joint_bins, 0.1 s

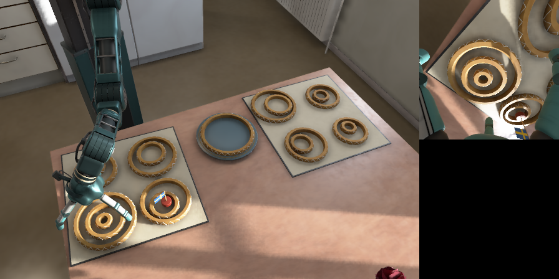R joints 36 52 61 -33 -90 -128, 514 -388 59, -1 0 -100, 8 100 0, 148, tips 0 -108 135, 95 55 137, -94 55 138. Torso joints 671. Base. Camera 1079 -464 948, -46 43 -78, 68 73 0

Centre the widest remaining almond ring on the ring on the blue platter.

126 133 114 126 132 137 255 128 128 128 128 128 128 128 128 128 128 128 128 128
